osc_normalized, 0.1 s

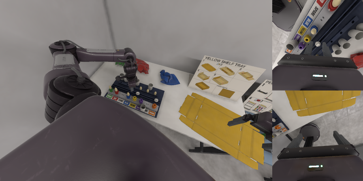R 451 -239 1140, 0 0 -100, 0 -100 0, 110. L 374 360 947, 0 0 -100, 57 82 0, 33. Base. Head 44 57. Camera 104 49 1542, 39 38 -84, 69 -72 0

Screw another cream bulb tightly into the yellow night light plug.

[0.002, 0.001, -0.001, 0.000, 0.000, 0.000, -1.00, 0.141, -0.015, -0.031, 0.002, 0.003, 0.314, 0.39, 0.000, 0.000, 0.000, 0.000, 0.000]
